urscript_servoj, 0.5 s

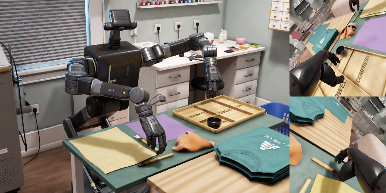R joints 106 31 -99 64 73 -58 44, 722 -215 61, 0 1 -100, 100 -6 0, 28, tips 15 25 124, 23 68 125, 6 68 125, -10 40 66, -21 39 60. L joints 140 69 -123 109 99 -54 8, 512 297 131, 0 1 -100, -87 50 0, 43, tips 15 -18 124, 23 -76 125, 6 -76 125, -10 -40 66, -21 -39 60. Torso joints 173. Base. Camera 1704 -1001 738, -76 56 -34, 59 81 1
servoj([1.8526, 0.5382, -1.7227, 1.1239, 1.2670, -1.0161, 0.7713]) # right
rq_move(180) # right
set_thumb([0.015, 0.025, 0.124]) # right
set_index([0.023, 0.068, 0.125]) # right
set_middle([0.006, 0.068, 0.125]) # right
set_ring([-0.010, 0.040, 0.066]) # right
set_little([-0.021, 0.039, 0.060]) # right
servoj([2.4517, 1.1964, -2.1527, 1.8985, 1.7360, -0.9354, 0.1345]) # left
rq_move(140) # left
set_thumb([0.015, -0.018, 0.124]) # left
set_index([0.023, -0.076, 0.125]) # left
set_middle([0.006, -0.076, 0.125]) # left
set_ring([-0.010, -0.040, 0.066]) # left
set_little([-0.021, -0.039, 0.060]) # left
set_torso([0.173])
set_base([0.000, 0.000, 0.0000])

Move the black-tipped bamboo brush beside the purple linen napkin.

servoj([1.7828, 0.5236, -1.7294, 1.1042, 1.2153, -0.9638, 0.7989]) # right
rq_move(179) # right
set_index([0.024, 0.069, 0.125]) # right
set_middle([0.006, 0.069, 0.125]) # right
set_little([-0.020, 0.039, 0.060]) # right
servoj([2.4525, 1.1969, -2.1526, 1.8994, 1.7359, -0.9361, 0.1347]) # left
set_thumb([0.015, -0.017, 0.124]) # left
